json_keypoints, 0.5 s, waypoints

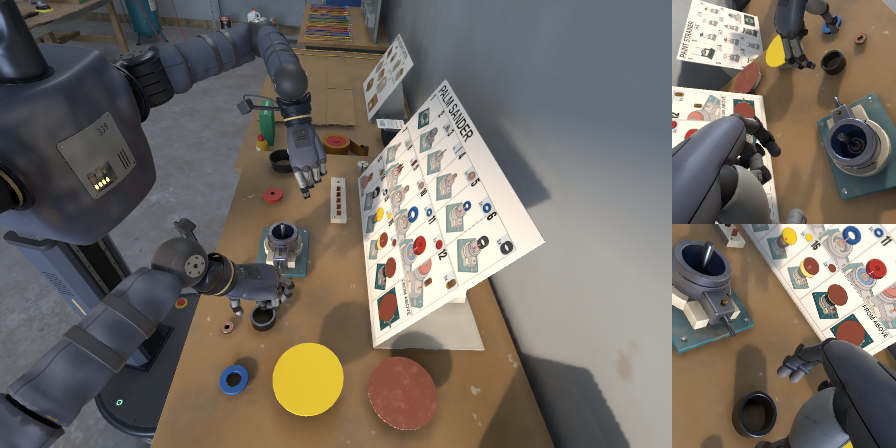R 439 -98 73, 0 0 -100, 77 64 0, 69, tips 15 4 124, 24 87 125, 6 90 125, -10 40 66, -21 39 60. L 454 163 169, 8 12 -99, -44 90 8, 38, tips 15 -10 114, 15 -83 115, 6 -43 74, -10 -41 66, -21 -39 60. Base. Camera 624 -430 656, -10 70 -70, 98 20 6
{"right": {"points": [439.7, -97.3, 193.3, 405.4, -126.1, 73.4, 473.6, -68.9, 73.2], "thumb": [15.2, 4.3, 124.3], "index": [23.8, 86.5, 125.4], "middle": [6.0, 90.0, 125.3], "ring": [-10.2, 40.1, 66.1], "little": [-21.3, 39.3, 60.0]}, "left": {"points": [444.7, 148.2, 288.0, 441.8, 188.7, 171.5, 466.9, 136.9, 167.2], "thumb": [15.0, -10.4, 114.1], "index": [14.9, -83.2, 115.0], "middle": [6.4, -43.0, 73.6], "ring": [-9.8, -40.5, 65.6], "little": [-21.0, -39.4, 59.5]}, "base": [0.0, 0.0, 0.000]}

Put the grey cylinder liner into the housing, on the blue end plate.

{"right": {"points": [439.0, -97.4, 175.0, 406.9, -124.5, 55.0, 471.1, -70.5, 55.0], "thumb": [15.1, 7.7, 124.4], "index": [23.6, 86.5, 125.4], "middle": [6.0, 86.8, 125.3], "ring": [-10.2, 40.1, 66.7], "little": [-21.3, 39.3, 59.0]}, "left": {"points": [527.2, 293.2, 354.1, 506.6, 315.0, 234.4, 556.5, 286.0, 234.5], "thumb": [14.9, -10.8, 114.1], "index": [14.8, -83.2, 114.8], "middle": [6.4, -43.2, 73.4], "little": [-21.5, -39.6, 59.1]}, "base": [0.1, 0.0, 0.000]}
